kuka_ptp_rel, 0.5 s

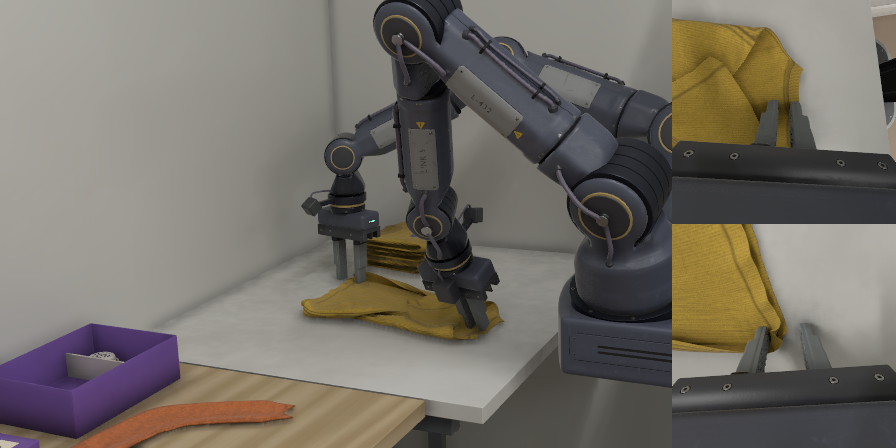R joints -1 71 12 52 -35 64 -54, 642 -130 795, 0 0 -100, 97 -23 0, 34. L joints -4 46 4 125 18 15 -113, 329 40 797, -10 -45 -89, -97 23 0, 12. Torso joints 499. Base. Camera -308 1589 1362, 48 -85 -23, -87 -48 -5

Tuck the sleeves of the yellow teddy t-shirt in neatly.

R: PTP_REL {A1 -0.28, A2 -1.74, A3 0.45, A4 -0.32, A5 0.76, A6 1.78, A7 -0.15}
R: GRIP(33.9)
L: PTP_REL {A1 -4.63, A2 -4.16, A3 -2.99, A4 0.61, A5 2.60, A6 3.40, A7 7.17}
L: GRIP(14.9)
